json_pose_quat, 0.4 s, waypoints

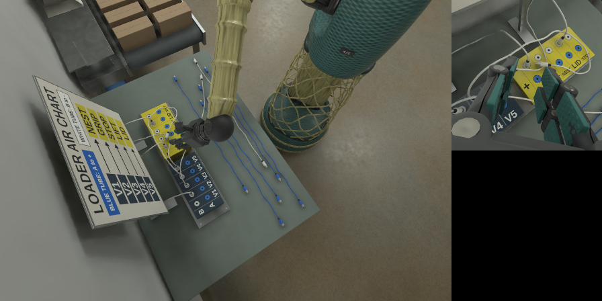R 889 -433 1038, 13 -62 -77, -99 -12 -7, 34. Base. Camera 1116 -165 1809, -32 -12 -94, -45 89 4
{"arm": {"position": [0.889, -0.433, 1.038], "rotation": [0.198, 0.698, -0.631, 0.274], "gripper": 0.034}, "base": [0.000, 0.000, 0.000]}

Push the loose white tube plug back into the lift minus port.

{"arm": {"position": [0.879, -0.478, 1.031], "rotation": [0.207, 0.545, -0.791, 0.183]}}
